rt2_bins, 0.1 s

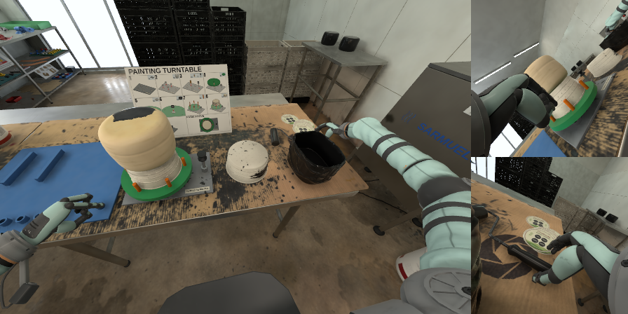R 624 -513 891, 23 33 -91, 95 -26 15, 55, tips 13 7 105, 18 76 106, 4 75 105. L 379 279 979, 55 -44 -71, -56 43 -71, 0, tips 18 -37 68, 14 -40 105, 5 -36 62. Base. Head -11 40. Camera 144 -17 1362, 66 -14 -74, -19 -98 2

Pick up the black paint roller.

0 128 128 125 128 128 128 121 128 128 128 128 126 128 128 128 128 128 128 128 128 128 128 255 128 128 128 128 128 128 128 128 128 128 128 128 128 128
